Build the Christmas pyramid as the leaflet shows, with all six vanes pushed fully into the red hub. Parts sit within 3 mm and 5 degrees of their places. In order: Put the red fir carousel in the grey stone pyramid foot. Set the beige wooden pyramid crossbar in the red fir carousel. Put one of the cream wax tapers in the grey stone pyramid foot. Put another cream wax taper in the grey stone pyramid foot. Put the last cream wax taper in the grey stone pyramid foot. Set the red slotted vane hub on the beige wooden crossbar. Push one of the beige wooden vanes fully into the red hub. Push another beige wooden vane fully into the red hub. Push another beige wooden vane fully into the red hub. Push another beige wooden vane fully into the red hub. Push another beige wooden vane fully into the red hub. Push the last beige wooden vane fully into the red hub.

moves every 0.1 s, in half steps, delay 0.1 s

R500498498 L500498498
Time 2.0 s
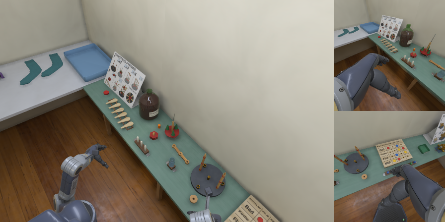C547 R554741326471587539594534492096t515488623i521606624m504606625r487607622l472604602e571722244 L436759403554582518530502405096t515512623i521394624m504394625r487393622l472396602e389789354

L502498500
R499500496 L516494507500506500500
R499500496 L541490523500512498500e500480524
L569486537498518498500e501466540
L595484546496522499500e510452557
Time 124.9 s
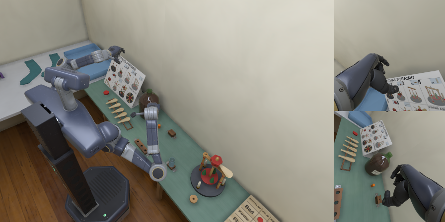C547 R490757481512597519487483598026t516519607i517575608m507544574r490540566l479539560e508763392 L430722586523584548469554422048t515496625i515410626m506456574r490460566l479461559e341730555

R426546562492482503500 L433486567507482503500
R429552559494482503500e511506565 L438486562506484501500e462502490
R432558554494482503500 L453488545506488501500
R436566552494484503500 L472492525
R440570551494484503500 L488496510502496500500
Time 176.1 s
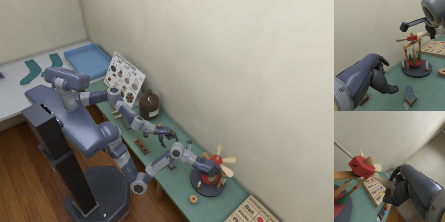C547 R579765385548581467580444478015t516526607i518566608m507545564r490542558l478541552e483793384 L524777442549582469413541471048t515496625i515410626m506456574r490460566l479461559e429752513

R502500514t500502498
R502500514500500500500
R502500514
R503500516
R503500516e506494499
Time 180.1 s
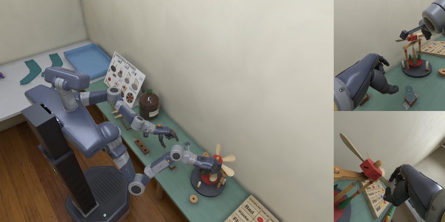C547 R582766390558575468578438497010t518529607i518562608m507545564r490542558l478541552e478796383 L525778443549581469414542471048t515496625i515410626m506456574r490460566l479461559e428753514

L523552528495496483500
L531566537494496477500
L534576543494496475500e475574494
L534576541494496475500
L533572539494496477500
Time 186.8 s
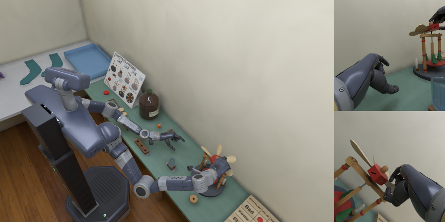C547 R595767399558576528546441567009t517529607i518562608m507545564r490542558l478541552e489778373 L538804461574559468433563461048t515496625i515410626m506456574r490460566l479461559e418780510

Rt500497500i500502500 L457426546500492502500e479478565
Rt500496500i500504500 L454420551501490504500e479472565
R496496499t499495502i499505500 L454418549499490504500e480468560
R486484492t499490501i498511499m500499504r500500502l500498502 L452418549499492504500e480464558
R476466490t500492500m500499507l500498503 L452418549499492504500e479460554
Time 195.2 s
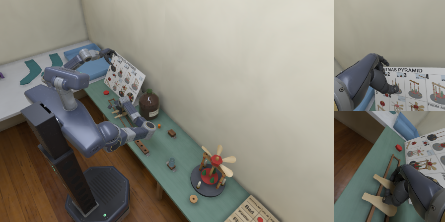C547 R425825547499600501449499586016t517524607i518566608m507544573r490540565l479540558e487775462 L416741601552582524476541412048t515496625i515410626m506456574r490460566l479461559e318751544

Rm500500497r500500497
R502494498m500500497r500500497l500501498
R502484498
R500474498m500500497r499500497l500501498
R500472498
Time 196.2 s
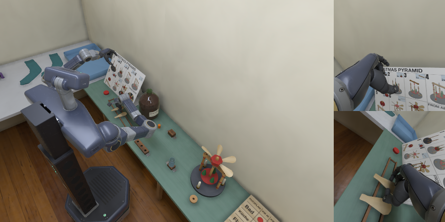C547 R425819547499600501449499586015t518525607i518566609m507545565r490542558l478542553e488773463 L416741601552582524476541412048t515496625i515410626m506456574r490460566l479461559e318751544

hold
R511486484502504498500 L513500481500502498500
R523470470502510498500 L530500462502506498500
R537452455503516495500e537486467 L549498443503510495500e516504509
R547438445505520493500e544480462 L561498430505514495500e522504512
R552434438505524493500e543480458 L568498423505516493500e529506517
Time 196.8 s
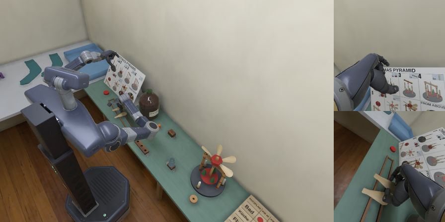C547 R431811540502600503457498590015t518526607i518566609m507545565r490542558l478542553e496771456 L424742592556580522473543414048t515496625i515410626m506456574r490460566l479461559e321752546

R552434438503524493500 L567498421503516493500e536506520
R552432438503524493500 L567498421503516493500e540506521
R552432438503524491500 L568500423505516493500e549506522
R552432436503522491500 L568500423505516493500e550506522
R552432438503522493500 L567500421503516493500e559504522
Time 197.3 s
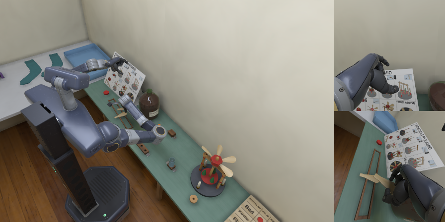C547 R446792523510599507478496597015t518526607i518566609m507545565r490542558l478542553e506764444 L443742571564576516463548421048t515496625i515410626m506456574r490460566l479461559e333753552

R554432438503524493500 L569500421503516493500e561502522
R554432438503524493500 L570500423505516493500e566502519
R554434436505524491500t498502498 L567498421505516493500e570504516
R555440433505526491500 L565500422505516493500e575504511
R557448431503526491500 L568500423505516493500e575504509
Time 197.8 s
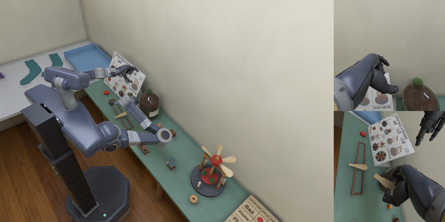C547 R461774507518598509500491600015t517526607i518566609m507545565r490542558l478542553e512755432 L462742550570571508454553429048t515496625i515410626m506456574r490460566l479461559e351754557

R559454429503528491500 L568500423503516493500e578504505
R562460426505528491500e516458420 L568500423503516493500e577504501
R566468423505530491500e514444396 L566500423505516493500e578504494
R565476422505530491500e503456388 L566502423505516493500e576506491
R565484422505530491500e489486392 L566508423503516491500e573514485
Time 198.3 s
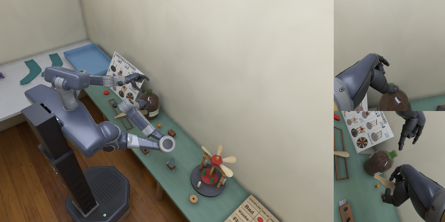C547 R479763487528596507526485595015t517526607i518566609m507545565r490542558l478542553e515744408 L481742528575566500448559439048t515496625i515410626m506456574r490460566l479461559e373754556

R566492423505530491500e479508394 L566518425503516491500e570520480
R566498423505530491500e467500382 L564526428505516493500e565524474
R566498423505532491500e455506382 L561536430505514493500e560530471
R566498423506532491500e445526396 L555546433503514493500e551536469
R566500423506530489500e439542407 L552554438503514493500e541542466
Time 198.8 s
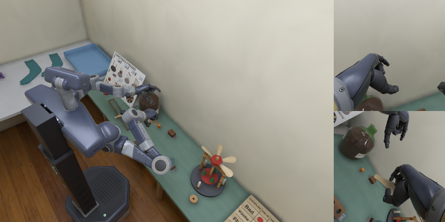C547 R499762465537593503551477583015t517526607i518566609m507545565r490542558l478542553e505748377 L500749508578562491443565449048t515496625i515410626m506456574r490460566l479461559e391761549

R566500423504530489500e434550422 L551562442503512493500e536546463
R566498423505530491500e432560439 L548570447503512493500e530550460
R566498423506532491500e430556449 L544574450503510493500e523552459
R566498425506532489500e435564467 L540576452501510496500
R566498425504530489500e446586493 L540576452501510496500
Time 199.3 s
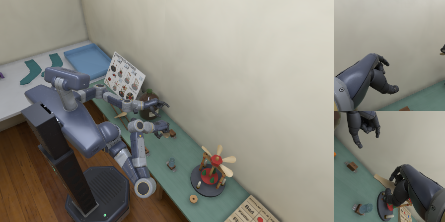C547 R518762443545589496571467563015t517526607i518566609m507545565r490542558l478542553e486764360 L514768492580558484441569457048t515496625i515410626m506456574r490460566l479461559e399774538

R566498425506530491500e455598520 L543578454503510495500
R566498423506532491500e461596535 L542578452503510493500
R566498423504532489500e469586546 L540576452501510494500
R566498423504530489500e479574552 L540574452501510496500
R566498425506530489500e486564557 L541572456501510496500
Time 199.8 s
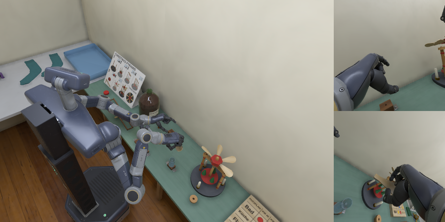C547 R538762422550586487582458538015t517526607i518566609m507545565r490542558l478542553e475788370 L527790479580555477440572465048t515496625i515410626m506456574r490460566l479461559e405786523

R566498425506532489500e492552560 L537566459501508496500
R566498425504532489500e500540557 L525550469501506496500
R566498427504532489500e502522536 L515528481501504496500
R566496427506530489500 L505510493
R568496425506530489500 L500498498
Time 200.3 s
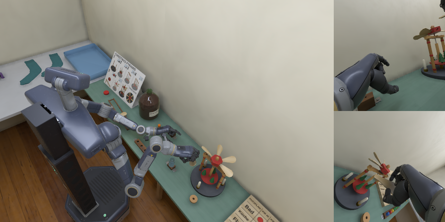C547 R557762401551582476586450510015t517526607i518566609m507545565r490542558l478542553e475797381 L535804470580553473440574470048t515496625i515410626m506456574r490460566l479461559e410788513

R568496425506532489500
R567496431506530489500e520486499
R562498450504526489500e522486500
R554504474503520491500e522490508
R535506502503510493500e517496513
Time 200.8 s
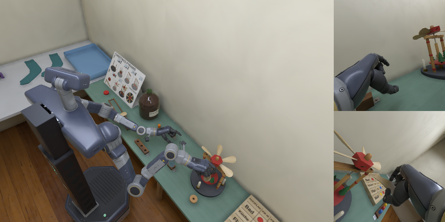C547 R575763382550580467581443485015t517526607i518566609m507545565r490542558l478542553e480794381 L535804470580553473440574470048t515496625i515410626m506456574r490460566l479461559e410788513

R516506520501504496500e508500513
R503502518
hold
R498496502
hold
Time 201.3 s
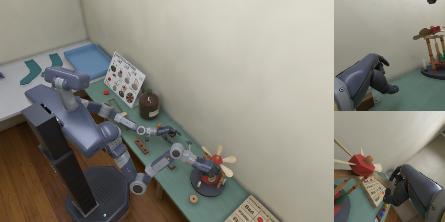C547 R579765384550579466579442482015t517526607i518566609m507545565r490542558l478542553e481794383 L535804470580553473440575470048t515496625i515410626m506456574r490460566l479461559e410788513

hold
hold
R496498501 L496498503
R494496503 L494498503
hold
hold
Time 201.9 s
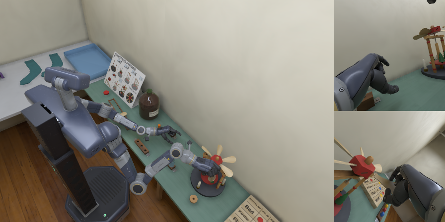C547 R579765385550579466579442482015t517526607i518566609m507545565r490542558l478542553e481794383 L534804470580553473440575470048t515496625i515410626m506456574r490460566l479461559e409788513

hold
R501502506500504500500
R504502511500506500500
R502500510500506500500
hold
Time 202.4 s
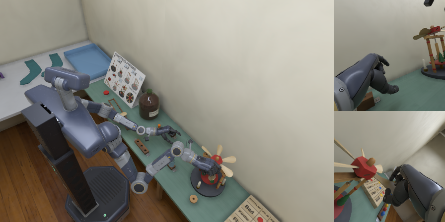C547 R579765387549579464579442479015t517526607i518566609m507545565r490542558l478542553e483793385 L534804470580553473440574470048t515496625i515410626m506456574r490460566l479461559e409788513

hold
hold
hold
R498500502498500498500
R499500506
R502500510
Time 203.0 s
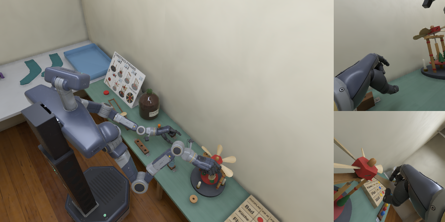C547 R580765387549579463578441479015t517526607i518566609m507545565r490542558l478542553e482794385 L534804470580553473440575470048t515496625i515410626m506456574r490460566l479461559e409788513

R502498512
R502498512
R502500512
R502500510
R499500508
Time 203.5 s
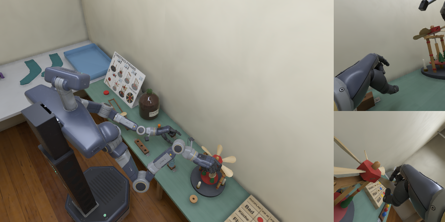C547 R581766390549579463578441479015t517526607i518566609m507545565r490542558l478542553e484793386 L534804470580553473440575470048t515496625i515410626m506456574r490460566l479461559e409788513

R499498506
R498498502
hold
hold
R502498500500492500500
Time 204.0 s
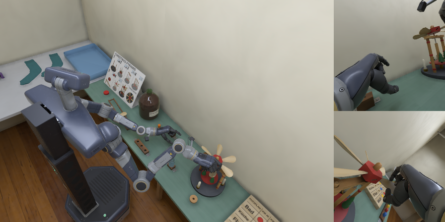C547 R581766391549579463578441479015t516526607i518566609m507545565r490542558l478542553e484793387 L534804470580553473440575470048t515496625i515410626m506456574r490460566l479461559e409788513

R506498497500484500500
R509500494500476500500
R513500494500470500500
R515498495500466500500t501502499i501494497e486492468
R518496497500464500500
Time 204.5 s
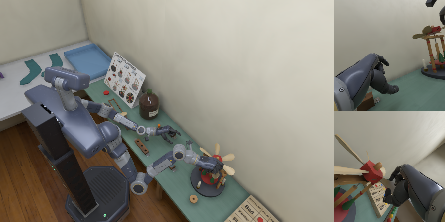C547 R585766390556579476581442499015t516526607i518566609m507545565r490542558l478542553e481793381 L534804470580553473440575470048t515496625i515410626m506456574r490460566l479461559e409788513

R518496497500464500500
R516496499502464498500
R516498501502464498500e499486480
R516498501502464500500e508486488
R517496503502464500500
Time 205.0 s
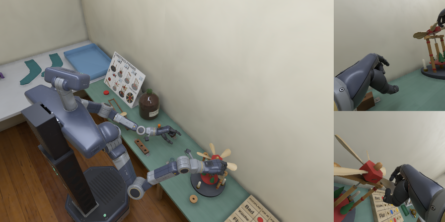C547 R591766391561579496577442526015t517526607i518566609m507545565r490542558l478542553e480789375 L534804470580553473440575470048t515496625i515410626m506456574r490460566l479461559e409788513

R517498505500464500500
R516498507500464500500
R516496507502466498500
R514496510502466498500
R512498510500468500500
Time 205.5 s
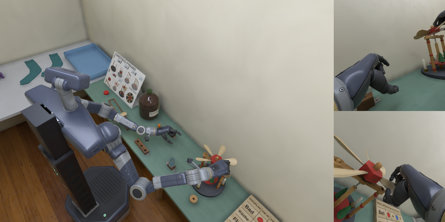C547 R596766393559579517564441550015t517526607i518565608m507545565r490542558l478542553e485781372 L534804470580553473440575470048t515496625i515410626m506456574r490460566l479461559e409788513

R507496507500476500500
R503496506500486500500
hold
hold
hold
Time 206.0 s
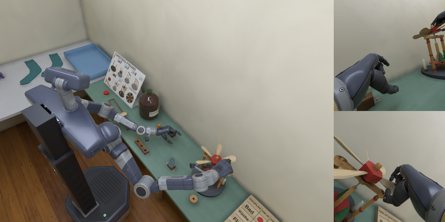C547 R598766395556579524557442557015t517526607i518565608m507545565r490542558l478542553e489777372 L534804470580553473440575470048t515496625i515410626m506456574r490460566l479461559e409788513

Rt500501499i500497498 L488482510500498500500
Rt500499500i500499500 L478462522498496502500
Rt500498500i500502500 L466440536496492503500
Rt500497500i500503500 L457426544498490502500e474484551
Rt499495500i499508500m500500502r500500501l500499501 L453422547499490504500e478470561
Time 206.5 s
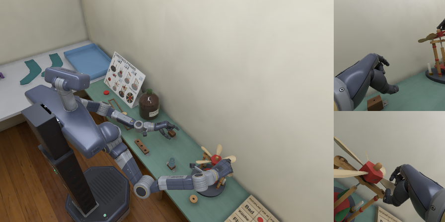C547 R598766395556579524558442557017t516524607i517567608m507545565r490542558l478542553e489777372 L528792478581554477441573465048t515496625i515410626m506456574r490460566l479461559e404788521

R495496497t500495500i499508500m500499505r500498503l500498503 L453420547499490504500e482462560
R487484494i499506499m500499507r500497504l500499503 L453420547497490505500e484458558
R473468495500498500500m500499506r500499505l500500503 L454418549497490505500
R450464505498492500500m500500504r500500504l500500503 L452418549499490504500
R428464521494488503500m499500503r500501503l500500502e478500479 L452420549499490504500e482448548
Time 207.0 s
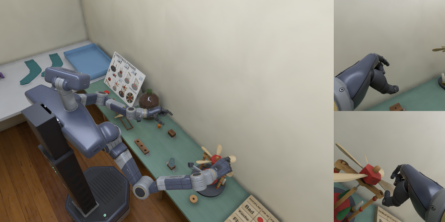C547 R592761395556579525556442559026t516519607i516575607m507544572r490540563l478540557e487777370 L515771491580557483442570458048t515496625i515410626m506456574r490460566l479461559e398778536

R414466533493484505500r500500502e481506487 L452422549497490505500e482444546
R408470541493482507500m500500501r500500502l501499502e495518509 L452424549497490507500e479446542
R408472543493480507500e503518516 L449428554497490507500e474450539
R408472543491480508500e507510515 L445434558497488505500e466454536
R406470543492480510500e508504513 L440442563497486505500e457460534
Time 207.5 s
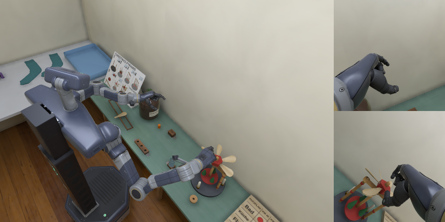C547 R568753405547584527548450572026t516519607i516575607m506544574r490540566l479539559e484781371 L502751506579561489443565450048t515496625i515410626m506456574r490460566l479461559e390764548

R404470543492480510500 L436452566497486507500e451464531
R406472545491480508500 L433462569497486507500e444470528
R407474547493480507500 L431470571497484507500e437478525
R407476551494478509500 L432482573497484507500e430488520
R410478554492478510500 L430490575497484507500e425490515
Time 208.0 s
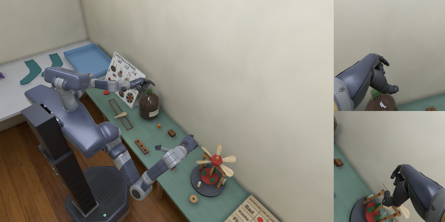C547 R542746418536589528538459583026t516519607i516575607m506544574r490540566l479539559e485779370 L484742526576565498447560440048t515496625i515410626m506456574r490460566l479461559e374757555

R411482558491478508500 L430496575495484507500e424494509
R413486560491478508500e513476494 L430496573495484507500e424496505
R416490564492478510500e518474497 L430498573497484507500e423496501
R416492565492478510500e525474506 L430498575497484507500e424496495
R417494569493478507500e531474515 L430498575495484507500e427498490
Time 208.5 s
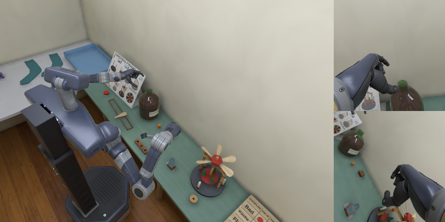C547 R519743435524594526522469592026t516519607i516575607m506544574r490540566l479539559e490773369 L465742547571570507453555430048t515496625i515410626m506456574r490460566l479461559e352756556

R419496571493480507500e534472518 L430498575495484507500e429498488
R421496571491480508500e532458511 L430498573497484507500e432496485
R423498570491480508500e529446505 L430496573497484507500e438496484
R423500568494478509500e536448518 L430498573495484507500e444496479
R421498569494478509500e545452539 L430498575495484507500e446496479
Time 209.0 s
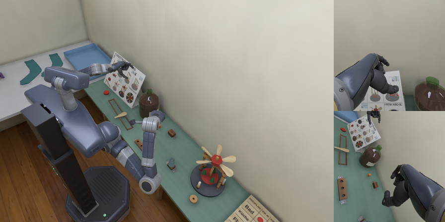C547 R497743454512597521506478597026t516519607i516575607m506544574r490540566l479539559e499760373 L445741568565575514461549422048t515496625i515410626m506456574r490460566l479461559e334755552

R423500572493480507500e548452553 L430498575497484507500e452494480
R423506572493480507500e545454561 L430498575497484507500e456494479
R425514572493480507500e541460570 L430498573497484507500e466494482
R430522573493480507500e536468577 L432498573497484507500e473492484
R436532574493480507500e532490590 L435498570495484507500e473490486
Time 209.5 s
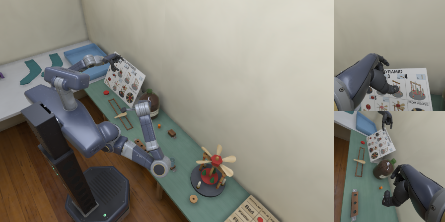C547 R476746475502599514488486598026t516519607i516575607m506544574r490540566l479539559e511748391 L426741590557579521471544415048t515496625i515410626m506456574r490460566l479461559e322754546

R440540574493482507500e525506595 L438498564497486507500e480490489
R445550570495484507500e515512585 L453498547499490504500e486494490
R449558570495484507500e507518574 L472498527498492502500
R455564567495484505500 L488498510
R461570566497486505500 L496498501
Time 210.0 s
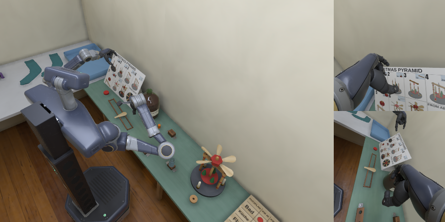C547 R460761494494600506472492596026t516519607i516575607m506544574r490540566l479539559e515750414 L415742601552582524477540411048t515496625i515410626m506456574r490460566l479461559e318752544

R465572565497486505500 L500498498
R465574565497486505500
R463574565497488505500e484534560
R463574565497488505500e481534556
R465574565497486505500e477534557
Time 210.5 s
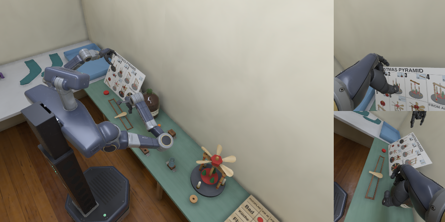C547 R449781513489599500460496592026t516519607i516575607m506544574r490540566l479539559e511760432 L415741601552582524477540411048t515496625i515410626m506456574r490460566l479461559e318752544

R465574565497486505500e472536558
R465574565497488505500e468534558
R465574565495488505500e465530557
R466576563495486505500e461528558
R468574558497488505500e458528552
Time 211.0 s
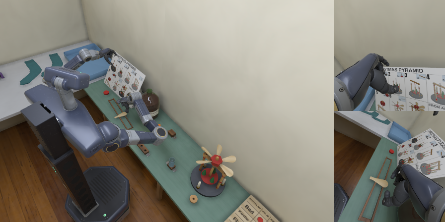C547 R439801530484598492448499586026t516519607i516575607m506544574r490540566l479539559e502767448 L415742601552582524477540411048t515496625i515410626m506456574r490460566l479461559e318752544

R475570541499492504500e465528534
R483564519500496502500
R490552504502498500500
R496536499
R499518496
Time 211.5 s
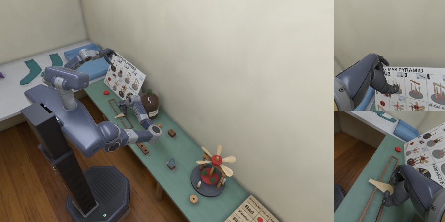C547 R434817536483598490445499583026t516519607i516575607m506544574r490540566l479539559e496774453 L415741601552582524477540411048t515496625i515410626m506456574r490460566l479461559e318752544

hold
hold
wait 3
R501500496 L503498493
R503500495
hold
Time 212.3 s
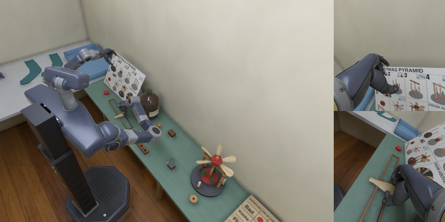C547 R434818536483598490445499583026t516519607i516575607m506544574r490540566l479539559e496774452 L415742601552582524477540411048t515496625i515410626m506456574r490460566l479461559e318752544

hold
hold
R495512497
R493524495
R493526495
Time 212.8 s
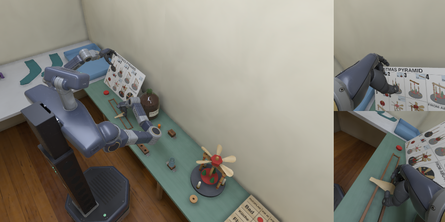C547 R433821536483598490445499583026t516519607i516575607m506544574r490540566l479539559e495776452 L415742601552582524477540411048t515496625i515410626m506456574r490460566l479461559e318752544

R495522495
R495520495
R497516496
hold
R500502498
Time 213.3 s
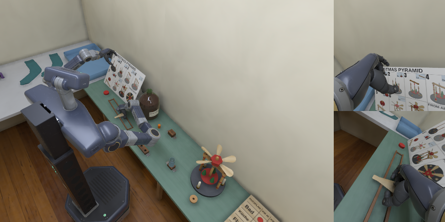C547 R432826535483598490445499583026t516519607i516575607m506544574r490540566l479539559e494778451 L415742601552582524477540411048t515496625i515410626m506456574r490460566l479461559e318752544

hold
hold
Rt500504499i500496500
Rt501505499i501495500
hold
Rt500502500i500495500
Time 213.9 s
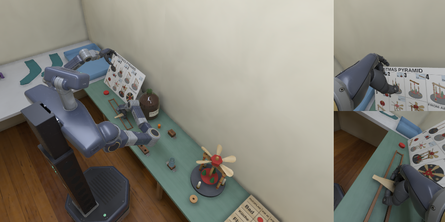C547 R432826535483598490445499583019t517523606i517571607m506544574r490540566l479539559e494778451 L415742601552582524477540411048t515496625i515410626m506456574r490460566l479461559e318752544

Ri500495500
Rt500501500i500495500
Rt501503500i501495500
Rt501500500i500499500
Rt500502499i500498499m500500499r500500499l500500499
Rm500500497r500500497l500500497
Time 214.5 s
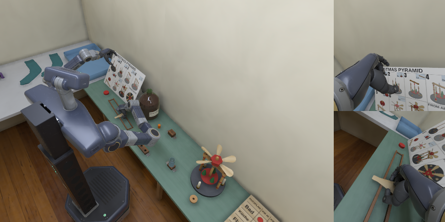C547 R432826535483598490445499583016t517524606i517566608m506544574r490540566l479539559e494778451 L415742601552582524477540411048t515496625i515410626m506456574r490460566l479461559e318752544

Rt500504499i501496498
Rm500500497r500500497
R500498498t500502499i501496499m500500497r500500497l501501498
R500490498t499501499i500497499m500500497
R500480498r499501498l500501498e507486505
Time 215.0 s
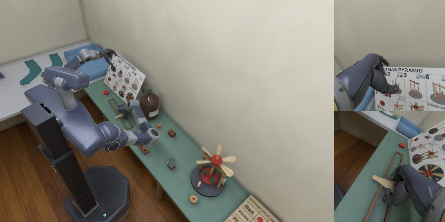C547 R432825535483598490445499583015t518525606i518566608m507544569r491540561l479540555e494778451 L415742601552582524477540411048t515496625i515410626m506456574r490460566l479461559e318752544

R499474496
R501472496
R502476498
R500484498
R500492498
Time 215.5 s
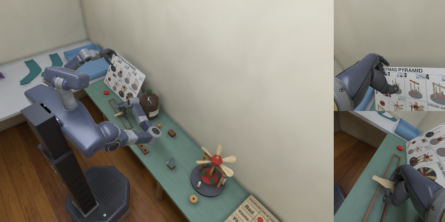C547 R432819535483598491445499583015t517525606i517566608m507544568r490541560l478540554e496775452 L415741601552582524477540411048t515496625i515410626m506456574r490460566l479461559e319752544

hold
hold
hold
R510484486502504500500 L513498481500504500500
R521466472502510498500 L530498462502508498500
R535446457503516495500 L548498441501510496500
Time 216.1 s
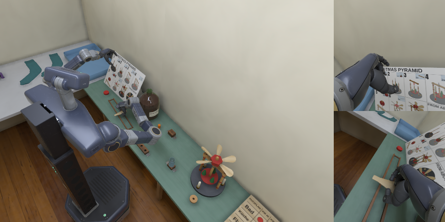C547 R434816534483598491447498585015t517525606i517566608m507544568r490541560l478540554e498774449 L417742599553582523475541412048t515496625i515410626m506456574r490460566l479461559e320753545

R546432447505520495500e541476446 L560498426501512496500e525498516
R549426443505524495500e541470442 L565500422501514496500e529496517
R549426443505524493500t500502499i501496498r500501500e535470443 L567500419501516496500e536498520
R549424443505522493500m500500499r500501499e531470444 L567500419499516494500e543498523
R549424443505522495500t500503499i501495498m500500498l500500499e527468445 L567500421499516494500e547498524
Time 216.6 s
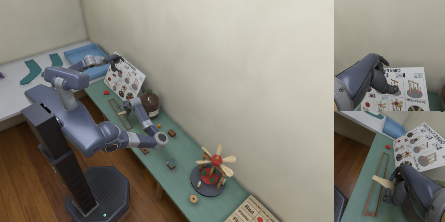C547 R447798520488599500465496594015t517525606i517566608m507544568r490541560l478540554e508767433 L435742579559579517466543416048t515496625i515410626m506456574r490460566l479461559e328753550

R549424443505524495500m500500497r500501498 L567498421501516496500e551494524
R549424443505524493500l500501498 L567498419501516496500e555494523
R549424443505524493500r500501498 L567498419501516494500e563498521
R549426443503524495500m500501499 L567500421501516494500e568496518
R551428442503524495500 L566500423501514494500e572496516
